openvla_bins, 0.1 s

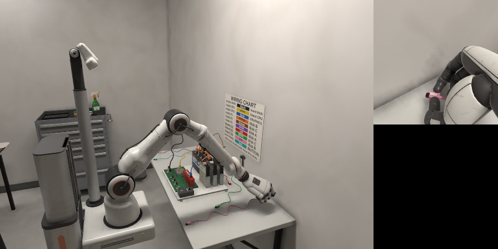R 434 409 1316, 30 73 62, 83 12 -54, 0, tips 25 49 154, 26 79 156, 9 61 94, -14 58 83, -30 58 76. Base. Camera 814, -1 -96 -29

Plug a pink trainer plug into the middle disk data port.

125 114 123 117 118 118 0 128 130 127 128 126 127 128 129 127 128 128 128 128 128 127 128 128 128
